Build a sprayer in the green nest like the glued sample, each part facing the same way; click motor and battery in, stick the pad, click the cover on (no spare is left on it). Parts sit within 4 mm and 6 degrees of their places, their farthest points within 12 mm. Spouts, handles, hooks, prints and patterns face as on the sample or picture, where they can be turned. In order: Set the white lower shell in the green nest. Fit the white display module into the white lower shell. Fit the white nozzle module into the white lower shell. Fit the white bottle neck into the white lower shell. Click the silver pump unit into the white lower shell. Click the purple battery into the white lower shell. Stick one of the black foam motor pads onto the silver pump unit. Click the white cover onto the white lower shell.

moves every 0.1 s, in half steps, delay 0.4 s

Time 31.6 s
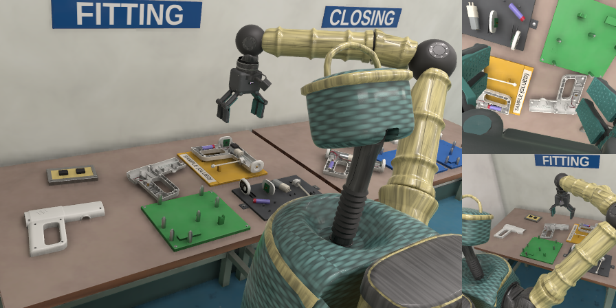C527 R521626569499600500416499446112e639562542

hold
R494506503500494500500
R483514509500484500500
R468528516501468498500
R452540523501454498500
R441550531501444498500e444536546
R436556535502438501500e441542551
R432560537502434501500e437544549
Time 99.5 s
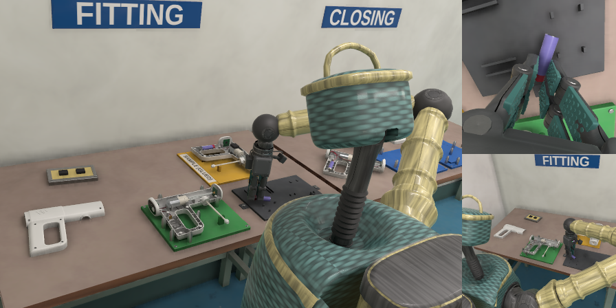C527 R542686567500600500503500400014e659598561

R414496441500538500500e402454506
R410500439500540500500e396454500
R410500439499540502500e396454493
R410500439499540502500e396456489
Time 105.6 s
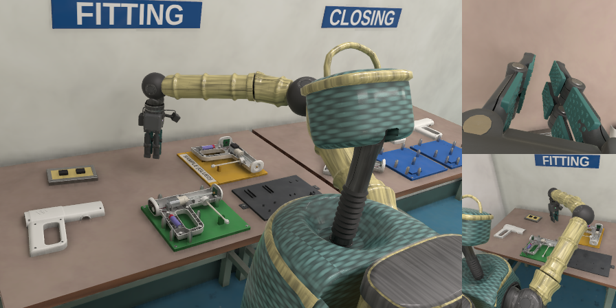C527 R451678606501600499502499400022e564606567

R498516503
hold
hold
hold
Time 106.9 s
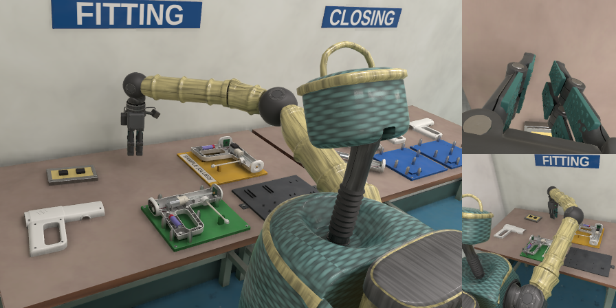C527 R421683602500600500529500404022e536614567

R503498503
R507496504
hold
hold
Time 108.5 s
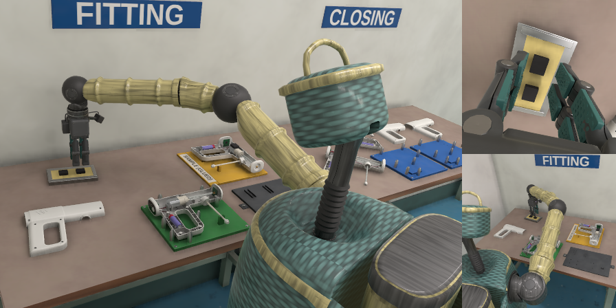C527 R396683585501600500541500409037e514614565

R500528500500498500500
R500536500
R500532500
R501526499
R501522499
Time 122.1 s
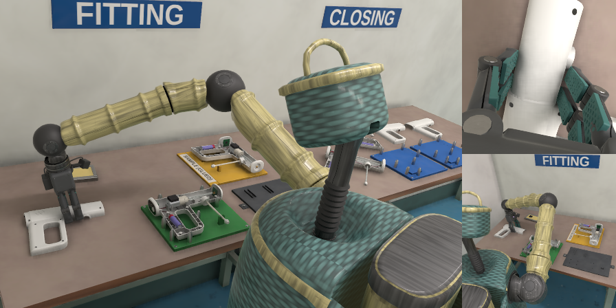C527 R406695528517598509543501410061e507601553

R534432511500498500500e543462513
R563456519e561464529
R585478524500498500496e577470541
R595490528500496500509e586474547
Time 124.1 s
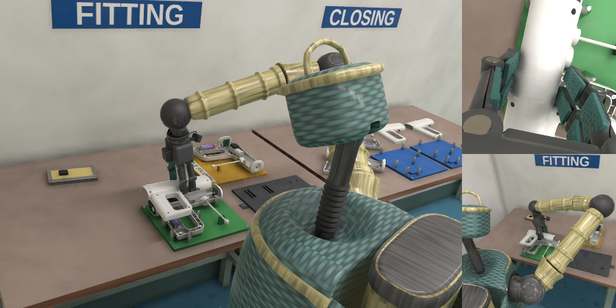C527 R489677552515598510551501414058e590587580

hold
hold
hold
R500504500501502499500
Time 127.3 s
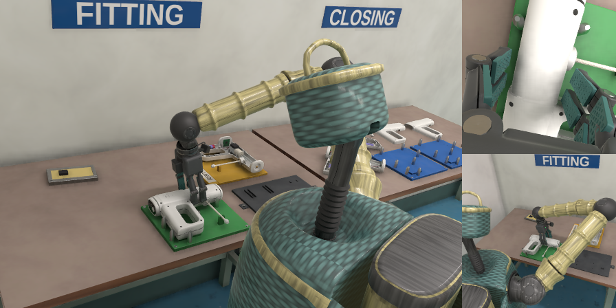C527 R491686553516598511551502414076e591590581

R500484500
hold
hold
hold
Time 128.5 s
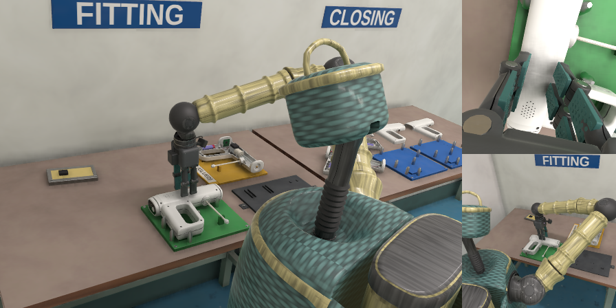C527 R482680548503600502551500414009e592590582

R500518500
R500524500
hold
hold
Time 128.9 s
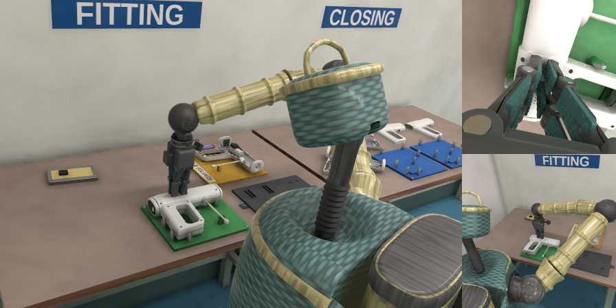C527 R480681547499600500551500414007e592592583

R500508500
R500496500
R500492500
hold
hold
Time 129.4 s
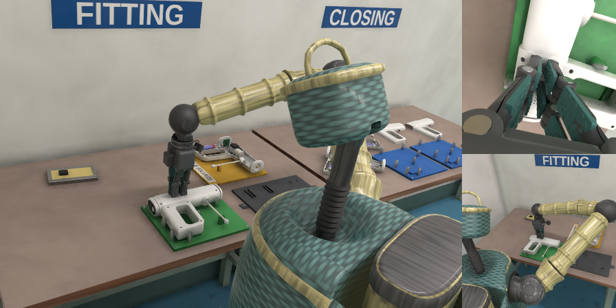C527 R480681547499600500551500414007e592592583

hold
R500478500500500500540
R501454496500500500540e511490494
R510426487500500500540e524482490
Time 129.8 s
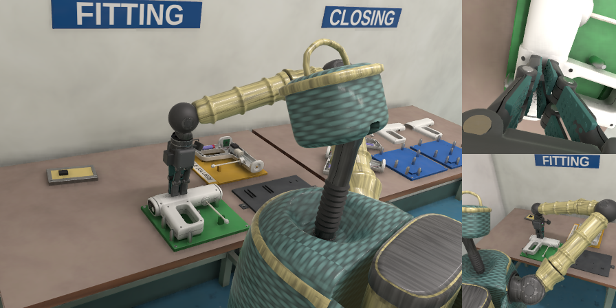C527 R480680547500600500551500414007e592591582

R522412477500500500540e534472483
R536412466500500500538e542468480
R545424457e544474481
R539444463e535480484
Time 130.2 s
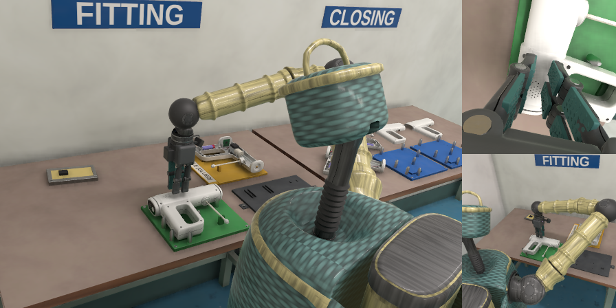C527 R481671546500600499551500414051e595589581

R526464476e524488490
R513484487
R503494494
hold
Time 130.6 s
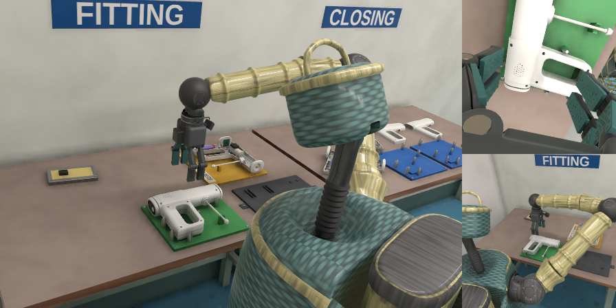C527 R489656539499600500551500414090e604583577

hold
hold
hold
hold
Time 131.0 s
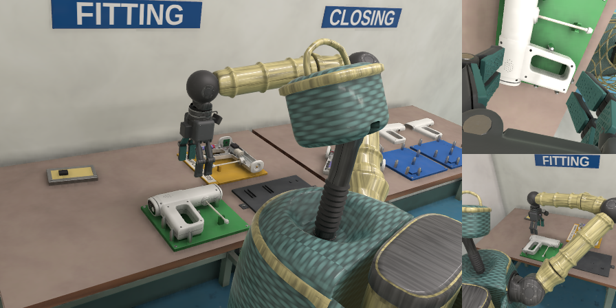C527 R491653537499600499551500414090e605582576

hold
hold
hold
hold
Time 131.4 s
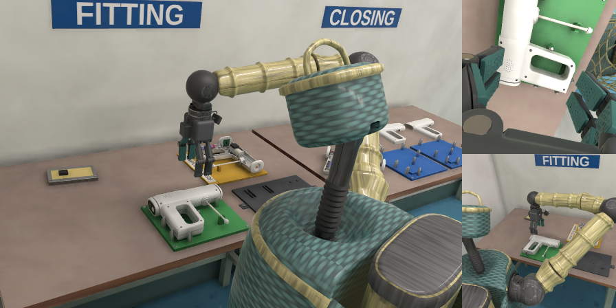C527 R491653537500600499551500414090e605583576

hold
hold
hold
hold
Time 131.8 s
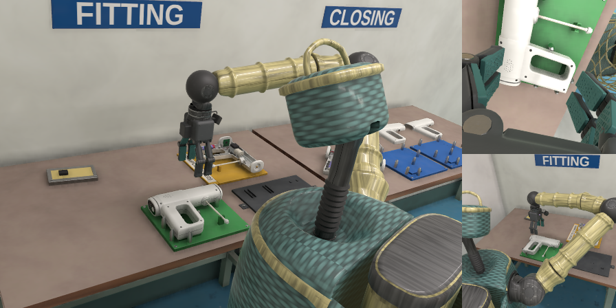C527 R491653537500600499551500414090e605583576

done
